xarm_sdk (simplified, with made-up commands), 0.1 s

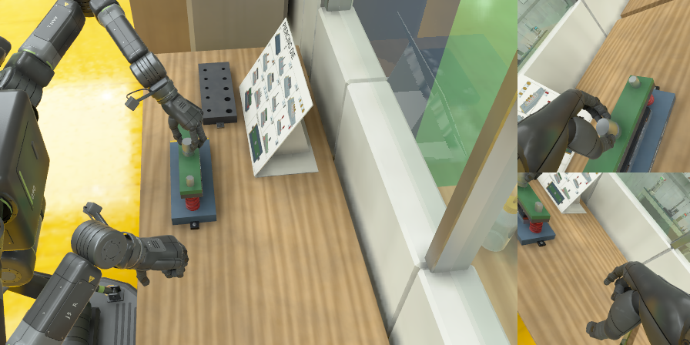R 371 -272 219, 0 0 -100, 91 42 0, 47, tips 15 4 124, 15 90 125, 6 43 74, -10 40 66, -21 39 60. L 427 159 159, 0 0 -100, -82 57 0, 24, tips 16 -28 124, 24 -66 125, 6 -66 125, -9 -40 58, -21 -40 53. Base. Camera 476 -871 1163, 10 67 -74, 99 -13 1
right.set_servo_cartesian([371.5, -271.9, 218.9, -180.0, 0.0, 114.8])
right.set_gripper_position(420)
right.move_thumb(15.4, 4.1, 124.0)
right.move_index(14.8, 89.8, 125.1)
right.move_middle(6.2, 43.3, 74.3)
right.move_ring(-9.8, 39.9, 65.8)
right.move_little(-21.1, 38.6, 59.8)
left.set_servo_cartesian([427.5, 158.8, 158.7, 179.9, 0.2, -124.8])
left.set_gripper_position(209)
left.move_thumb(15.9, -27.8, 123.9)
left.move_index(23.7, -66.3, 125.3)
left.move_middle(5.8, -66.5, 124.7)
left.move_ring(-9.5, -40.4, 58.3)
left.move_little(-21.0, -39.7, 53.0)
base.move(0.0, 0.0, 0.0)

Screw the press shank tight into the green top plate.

right.set_servo_cartesian([371.2, -271.9, 219.1, -180.0, 0.1, 114.8])
right.set_gripper_position(421)
right.move_thumb(15.3, 4.3, 124.0)
right.move_index(14.8, 89.6, 125.1)
right.move_middle(6.2, 43.3, 74.4)
right.move_ring(-9.9, 39.9, 65.7)
right.move_little(-20.9, 38.6, 59.9)
left.set_servo_cartesian([428.7, 158.4, 159.1, 180.2, -0.1, -143.3])
left.set_gripper_position(78)
left.move_thumb(17.8, -53.8, 114.4)
left.move_index(21.6, -51.3, 120.3)
left.move_middle(5.4, -54.7, 119.5)
left.move_ring(-10.0, -41.0, 57.1)
left.move_little(-21.0, -40.6, 51.2)
base.move(-0.1, 0.2, 0.0)
